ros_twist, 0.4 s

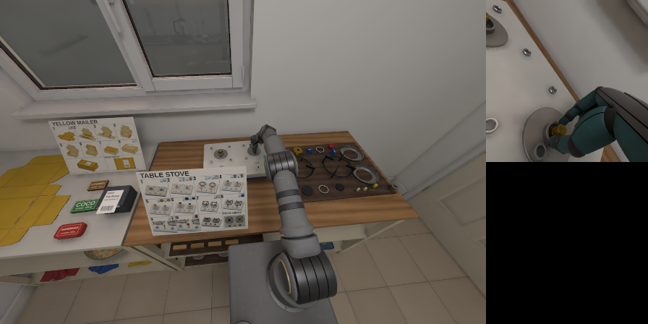R 702 16 89, 0 0 -100, 97 25 0, 9, tips 13 24 105, 14 54 106, 5 37 60. Base. Head -6 49. Camera 18 151 753, 66 -7 -75, -10 -100 0

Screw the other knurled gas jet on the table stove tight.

twist: {linear: {x: 0.000, y: 0.000, z: 0.000}, angular: {x: 0.00, y: 0.00, z: 0.00}}
gripper: {position: 0.000}
thumb: {thumb_x: -0.008, thumb_y: 0.026, thumb_z: -0.001}
index: {index_x: 0.013, index_y: -0.024, index_z: -0.003}
middle: {middle_x: 0.000, middle_y: 0.000, middle_z: 0.000}
cmd_vel: {linear: {x: 0.000, y: 0.000}, angular: {z: 0.000}}
head: {pan: 0.00, tilt: 0.00}
